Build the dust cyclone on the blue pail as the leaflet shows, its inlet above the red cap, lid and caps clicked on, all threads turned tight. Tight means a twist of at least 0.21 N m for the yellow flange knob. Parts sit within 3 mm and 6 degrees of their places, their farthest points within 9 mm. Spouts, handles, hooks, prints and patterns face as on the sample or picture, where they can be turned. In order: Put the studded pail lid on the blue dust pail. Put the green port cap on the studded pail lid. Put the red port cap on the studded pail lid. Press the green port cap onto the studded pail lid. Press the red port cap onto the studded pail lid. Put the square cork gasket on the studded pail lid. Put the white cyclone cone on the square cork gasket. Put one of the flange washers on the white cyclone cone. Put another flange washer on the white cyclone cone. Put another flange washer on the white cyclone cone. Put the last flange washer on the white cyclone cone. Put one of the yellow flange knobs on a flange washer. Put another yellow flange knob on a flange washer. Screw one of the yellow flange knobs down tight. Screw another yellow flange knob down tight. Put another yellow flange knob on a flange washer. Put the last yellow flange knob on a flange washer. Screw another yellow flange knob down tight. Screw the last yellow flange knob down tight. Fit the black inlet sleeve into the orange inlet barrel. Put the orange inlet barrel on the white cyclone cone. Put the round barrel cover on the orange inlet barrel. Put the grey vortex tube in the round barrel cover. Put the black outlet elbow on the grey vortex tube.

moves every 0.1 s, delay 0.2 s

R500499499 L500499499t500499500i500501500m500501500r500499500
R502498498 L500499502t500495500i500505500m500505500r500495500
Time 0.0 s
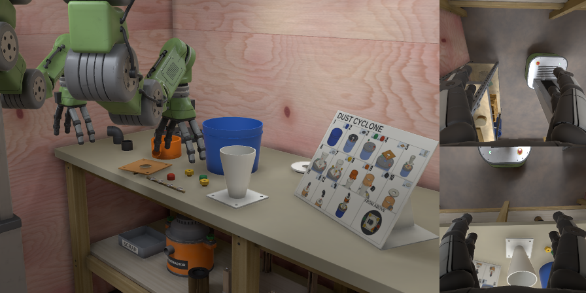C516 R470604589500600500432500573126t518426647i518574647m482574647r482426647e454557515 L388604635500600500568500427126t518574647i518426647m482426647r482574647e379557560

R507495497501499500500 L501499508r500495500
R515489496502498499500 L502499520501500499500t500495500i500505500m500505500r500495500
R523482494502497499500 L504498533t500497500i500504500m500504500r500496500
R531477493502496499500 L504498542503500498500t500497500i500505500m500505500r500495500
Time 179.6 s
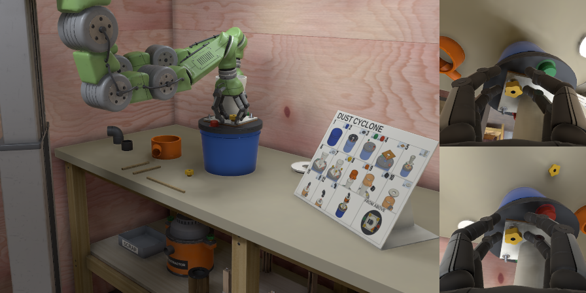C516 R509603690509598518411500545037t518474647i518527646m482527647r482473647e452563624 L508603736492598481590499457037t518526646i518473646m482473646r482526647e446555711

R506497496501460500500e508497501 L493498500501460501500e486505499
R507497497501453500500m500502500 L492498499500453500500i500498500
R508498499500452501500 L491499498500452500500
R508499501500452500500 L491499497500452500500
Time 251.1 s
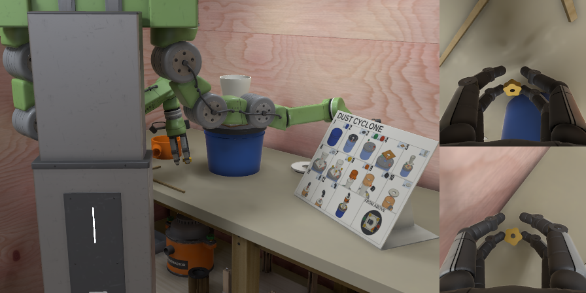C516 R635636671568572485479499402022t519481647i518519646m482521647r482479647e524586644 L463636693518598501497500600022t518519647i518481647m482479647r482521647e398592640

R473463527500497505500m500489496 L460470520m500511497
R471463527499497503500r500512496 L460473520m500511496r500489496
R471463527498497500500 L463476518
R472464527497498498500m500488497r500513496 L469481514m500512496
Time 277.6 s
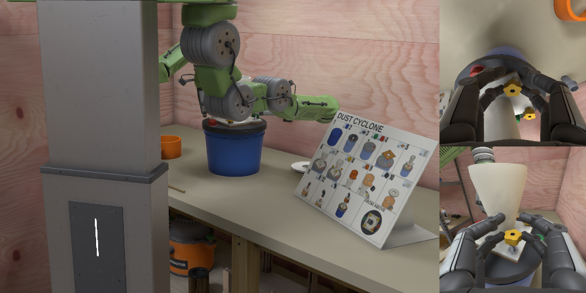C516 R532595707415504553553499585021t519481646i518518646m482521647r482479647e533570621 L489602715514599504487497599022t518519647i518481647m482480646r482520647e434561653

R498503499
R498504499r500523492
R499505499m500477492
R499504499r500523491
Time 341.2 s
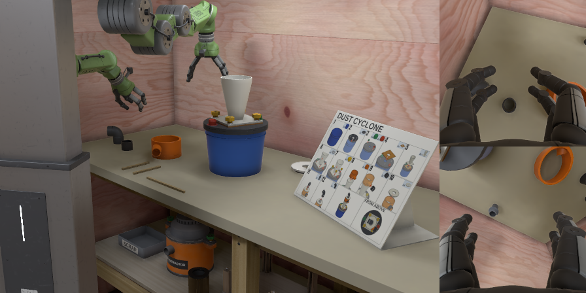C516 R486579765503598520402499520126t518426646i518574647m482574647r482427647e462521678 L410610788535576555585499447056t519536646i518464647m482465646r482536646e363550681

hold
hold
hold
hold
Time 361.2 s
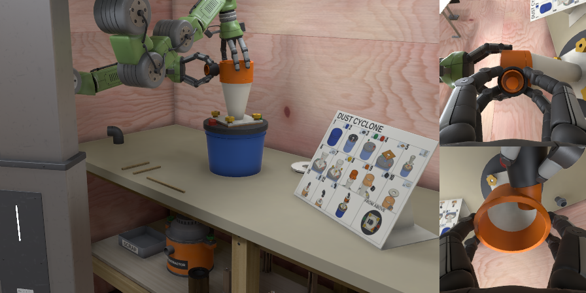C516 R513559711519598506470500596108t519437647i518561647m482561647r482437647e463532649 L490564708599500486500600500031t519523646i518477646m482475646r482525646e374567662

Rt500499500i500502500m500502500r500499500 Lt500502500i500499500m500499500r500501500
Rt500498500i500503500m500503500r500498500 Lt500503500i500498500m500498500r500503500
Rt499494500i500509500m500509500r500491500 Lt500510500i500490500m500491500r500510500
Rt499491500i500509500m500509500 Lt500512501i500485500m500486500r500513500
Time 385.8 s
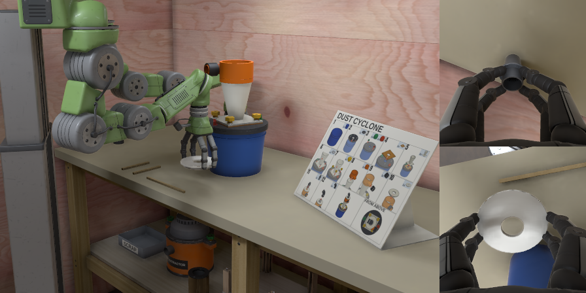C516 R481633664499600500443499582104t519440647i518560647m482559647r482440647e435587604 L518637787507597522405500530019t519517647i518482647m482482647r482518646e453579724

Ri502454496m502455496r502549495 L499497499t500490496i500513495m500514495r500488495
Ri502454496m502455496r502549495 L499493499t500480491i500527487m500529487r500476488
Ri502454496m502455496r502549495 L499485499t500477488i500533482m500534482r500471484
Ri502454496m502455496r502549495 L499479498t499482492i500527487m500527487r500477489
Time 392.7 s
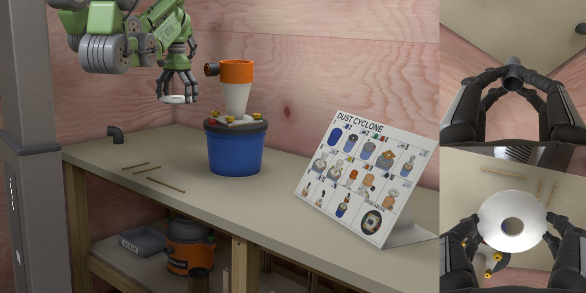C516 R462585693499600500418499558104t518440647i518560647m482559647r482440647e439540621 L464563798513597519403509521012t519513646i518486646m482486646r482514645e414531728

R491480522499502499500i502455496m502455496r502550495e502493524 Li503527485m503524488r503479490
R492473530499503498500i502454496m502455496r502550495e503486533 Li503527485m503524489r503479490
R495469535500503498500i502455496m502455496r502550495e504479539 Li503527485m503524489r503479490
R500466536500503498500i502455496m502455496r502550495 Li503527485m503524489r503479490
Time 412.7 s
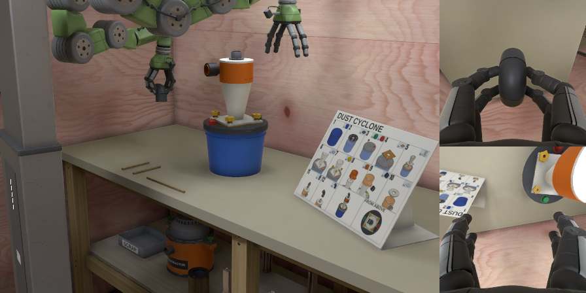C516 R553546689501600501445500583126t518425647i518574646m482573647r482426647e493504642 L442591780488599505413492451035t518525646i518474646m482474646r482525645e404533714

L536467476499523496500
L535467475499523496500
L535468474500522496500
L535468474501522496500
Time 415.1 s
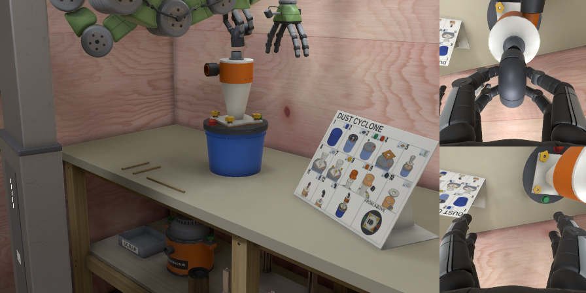C516 R554546689501600501445499583126t518425647i518574646m482573647r482426647e493504642 L517532712530594515454500589035t518525646i518474646m482475646r482524645e432512689

hold
L498502500499500502500
L498504500498500504500
L499505501498500505500
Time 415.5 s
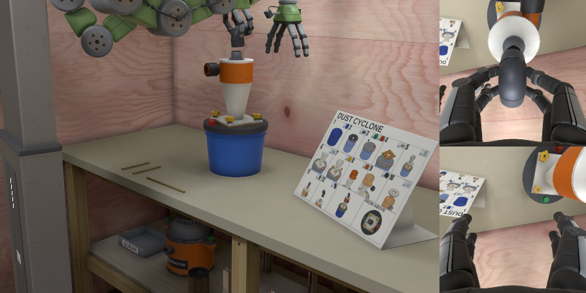C516 R554546689501600501445499583126t518425647i518574646m482573647r482426647e493504642 L517533712529595514454501589035t518525646i518474646m482475646r482524645e433512689

L499505501498501504500
L499505500498500502500
L498503499499500501500
L498503499
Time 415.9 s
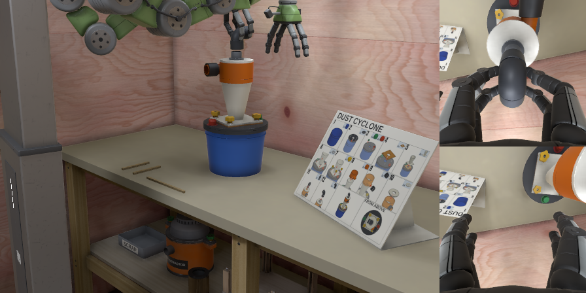C516 R554546689501600501445499583126t518425647i518574646m482573647r482426647e493504642 L517536713523597511454501589035t518525646i518474646m482475646r482524645e434510690

L498503499
L498504499
L498505500
L499510500
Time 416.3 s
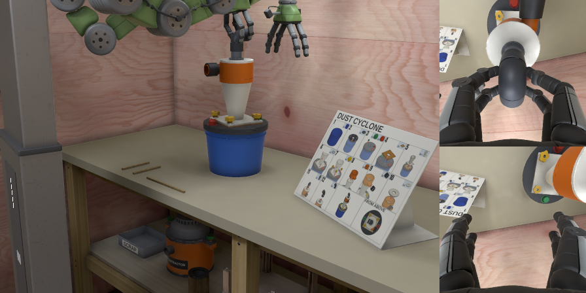C516 R554546689501600501445499583126t518425647i518574646m482573647r482426647e493504642 L517537713523597511454501589035t518525646i518474646m482475646r482524645e434510691

L499515500
L499520500
L499523500
L499523500
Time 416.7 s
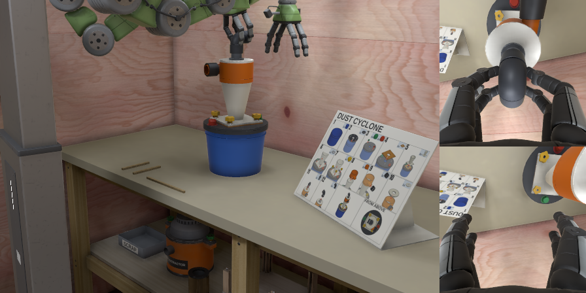C516 R553546688501600501445499583126t518425647i518574646m482573647r482426647e493504642 L517540713523597511454501589035t518525645i518474645m482474646r482524645e434513690

L500522500
L499519500
hold
hold
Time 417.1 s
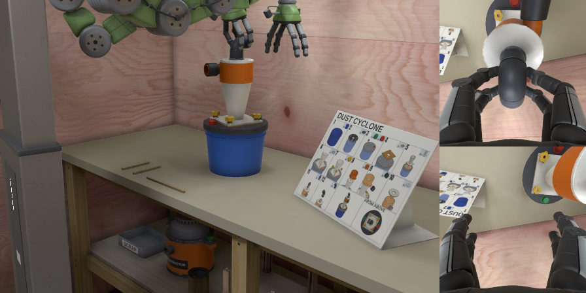C516 R553546688501600502445499583126t518425647i518574646m482573647r482426647e493504642 L517543713524596511454501589034t518525645i518475645m482475645r482524645e433516690

hold
R500496497 L499511500500500501500t500480493i500528490m500529489r500473489
R499492493 L499504500500500500500t500493499i500510498m500510498r500490498
R497494481 L499502500t500501500i500501500m500500501r500500501
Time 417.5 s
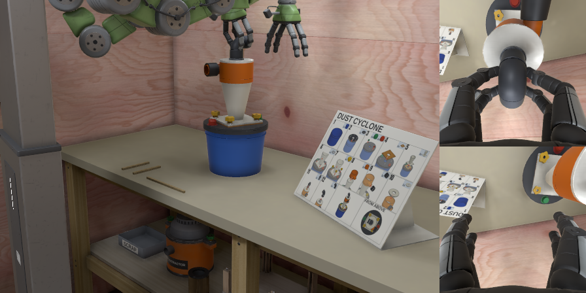C516 R553546688501600501445499583126t518425647i518574646m482573647r482426647e493504642 L517543713524596511454501589034t518525645i518475645m482475645r482524645e434516691

R495498469 L499500500t500501500i500500499m500499500r500501500
R494503462e496505488 L498496499t500502500i500500499m500499500r500501500e504503501
R494505463e497501488 L498489499t500502500i500499500m500499500r500502500e505500502
R494504472 L499480499t500506500i500496501m500495500r500507500
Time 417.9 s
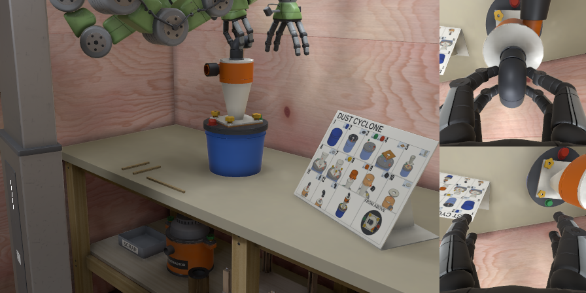C516 R552545677501600501445500583126t518425647i518574646m482574647r482426647e490506635 L517543713524596511454501589040t518528646i518472645m482472646r482527646e434516690

R495502483e497510491 L498473500t500512500i500488501m500488499r500513499
R496501492e503510498 L497474501t500510501i500489501m500489500r500512500
Re503503501 L496476504499499499500r500507500e506488504
L492480514498498499500e504493510
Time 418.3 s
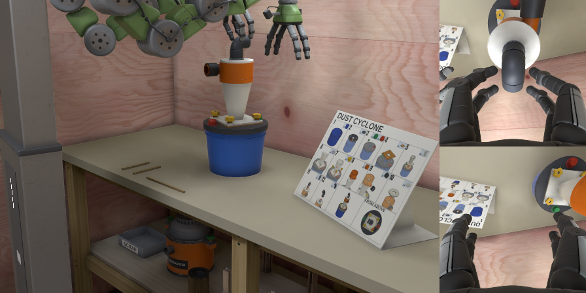C516 R551546668501600502445499583126t518425647i518574646m482574647r482426647e488510629 L517533713524596511454501589059t518538646i518463646m482463646r482538646e435510691

L487484525497497499500m500499500e499495516
R498499500 L479489535496497499500e492497520
L472495540497498499500
L468502541499499500500
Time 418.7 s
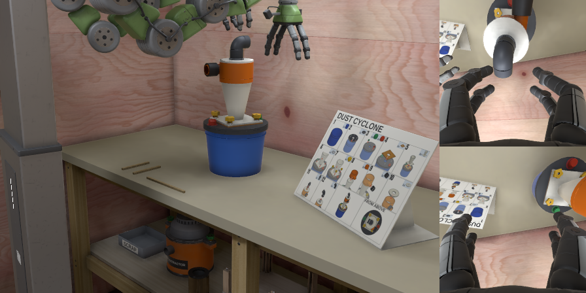C516 R551546669501600502445499583126t518425647i518574646m482574647r482426647e488509630 L512526722525596508451506587064t518540647i518460646m482460646r482540646e434507697

L468507540501501501500
L472509535503502501500
L477510529504503501500
L484509520503502501500
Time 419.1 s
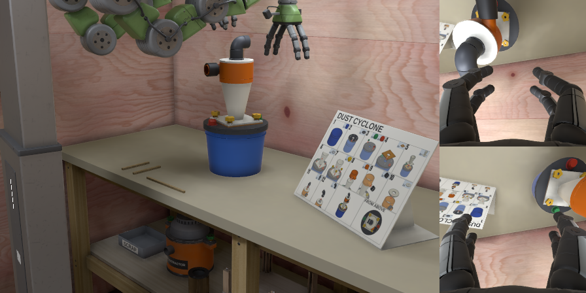C516 R551546669501600501445499583126t518425647i518574646m482574647r482426647e488509629 L499528740526596508452505588064t518540647i518460646m482460646r482540646e426510704

L491506512502502501500
L496502505502501501500
L498500501
hold
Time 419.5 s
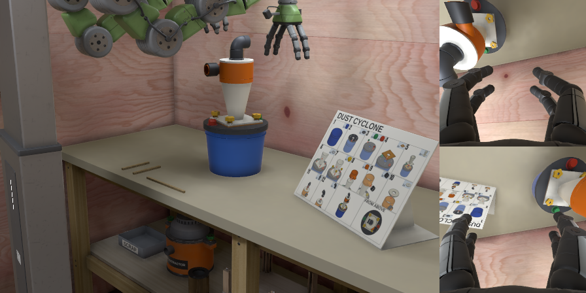C516 R551546669501600501445499583126t518425647i518574646m482574647r482426647e488509630 L495531746525596511455502589064t518540647i518460646m482460646r482540646e424513706

hold
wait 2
R500500500 L498499499
hold
L498500499
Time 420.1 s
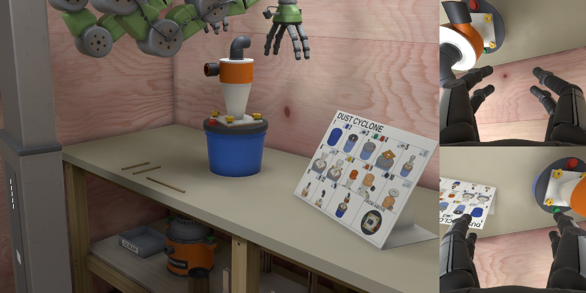C516 R551546669501600501445499583126t518425647i518574646m482574647r482426647e488509630 L495531746524596511454501589064t518540647i518460646m482460646r482540646e424513706

hold
hold
hold
hold
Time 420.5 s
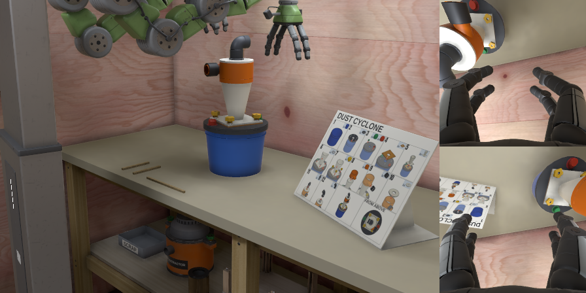C516 R551546669501600501445499583126t518425647i518574646m482574647r482426647e488509630 L495531746524596511454501589064t518540647i518460646m482460646r482540646e424514706

hold
hold
hold
hold
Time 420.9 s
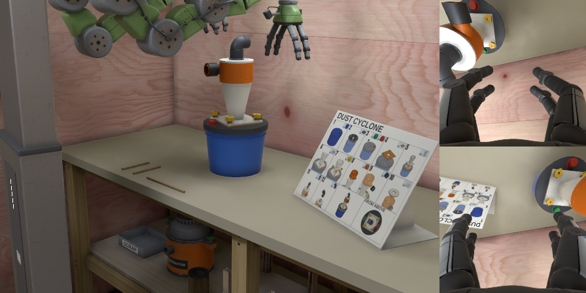C516 R551546669501600501445499583126t518425647i518574646m482574647r482426647e488509630 L495531746524596511454501589064t518540647i518460646m482460646r482540646e424514706

hold
hold
hold
hold
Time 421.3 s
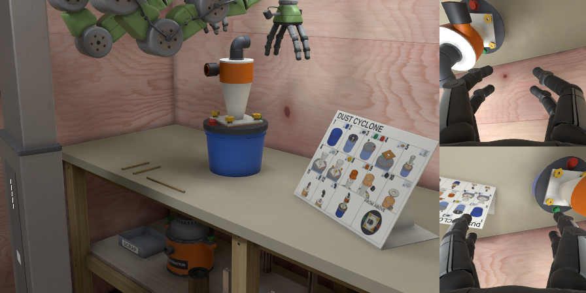C516 R551546669501600501445499583126t518425647i518574646m482574647r482426647e488509630 L495531746524596511454501589064t518540647i518460646m482460646r482540646e424514706

done
